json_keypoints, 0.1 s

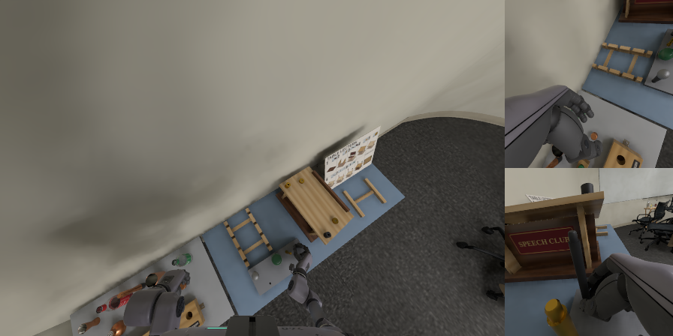R 182 -250 44, 63 22 -74, 34 -94 0, 9, tips 15 34 124, 21 58 125, 5 59 125, -11 40 65, -27 38 59. L 40 262 304, -53 -3 -85, -85 -1 53, 42, tips 15 -19 124, 23 -75 126, 5 -75 125, -11 -40 66, -27 -37 59. Base. Head 0 67. Camera 218 0 1074, 39 0 -92, 0 -100 0
{"right": {"points": [106.4, -277.2, 132.6, 177.3, -236.6, 43.5, 187.1, -264.0, 43.6], "thumb": [14.9, 34.3, 124.1], "index": [21.4, 58.0, 125.2], "middle": [5.0, 59.0, 125.4], "ring": [-11.3, 39.8, 65.2], "little": [-27.1, 38.0, 58.6]}, "left": {"points": [104.0, 266.5, 405.5, 14.0, 261.9, 320.5, 66.4, 262.8, 287.5], "thumb": [15.3, -18.5, 124.2], "index": [23.0, -75.4, 125.8], "middle": [5.0, -75.4, 125.1], "ring": [-11.3, -40.2, 65.9], "little": [-27.0, -37.4, 59.2]}, "base": [0.0, 0.0, 0.000], "head": [0.000, 1.169]}

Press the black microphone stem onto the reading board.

{"right": {"points": [106.4, -276.3, 135.6, 178.8, -239.9, 46.6, 185.6, -258.7, 46.6], "thumb": [16.9, 49.2, 119.0], "index": [20.4, 49.5, 122.0], "middle": [5.0, 50.7, 122.0], "ring": [-11.3, 39.8, 62.6], "little": [-27.1, 37.9, 56.2]}, "left": {"points": [103.9, 266.9, 405.7, 13.9, 262.3, 320.6, 66.2, 263.2, 287.7], "thumb": [15.2, -18.7, 123.9], "index": [23.0, -75.7, 125.9], "middle": [5.0, -76.0, 125.7], "ring": [-11.4, -40.2, 65.8], "little": [-27.0, -37.4, 59.3]}, "base": [0.0, -0.2, 0.000], "head": [0.002, 1.169]}
